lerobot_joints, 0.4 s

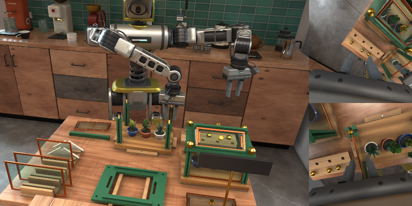R joints 101 -15 -118 73 -69 64 95, 388 131 148, 0 0 -100, -24 -97 0, 30. L joints 120 71 -116 99 -80 91 37, 419 391 281, 0 0 -100, 20 -98 0, 36. Torso joints 478. Base. Camera 1379 -76 735, -88 12 -46, 11 99 5
{"right_j1.pos": 100.8, "right_j2.pos": -15.5, "right_j3.pos": -118.1, "right_j4.pos": 73.0, "right_j5.pos": -68.9, "right_j6.pos": 64.4, "right_j7.pos": 94.7, "right_grip.pos": 27, "left_j1.pos": 119.9, "left_j2.pos": 71.2, "left_j3.pos": -115.8, "left_j4.pos": 99.1, "left_j5.pos": -80.5, "left_j6.pos": 91.3, "left_j7.pos": 37.1, "left_grip.pos": 33, "t1.pos": 477.7, "forward.pos": 0.0, "left.pos": 0.0, "turn_left.pos": 0.0}

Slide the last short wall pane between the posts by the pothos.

{"right_j1.pos": 108.6, "right_j2.pos": -10.1, "right_j3.pos": -111.9, "right_j4.pos": 77.9, "right_j5.pos": -65.2, "right_j6.pos": 70.6, "right_j7.pos": 91.1, "right_grip.pos": 27, "left_j1.pos": 119.9, "left_j2.pos": 71.2, "left_j3.pos": -115.8, "left_j4.pos": 99.1, "left_j5.pos": -80.5, "left_j6.pos": 91.3, "left_j7.pos": 37.1, "left_grip.pos": 33, "t1.pos": 477.7, "forward.pos": 0.0, "left.pos": 0.0, "turn_left.pos": 0.0}
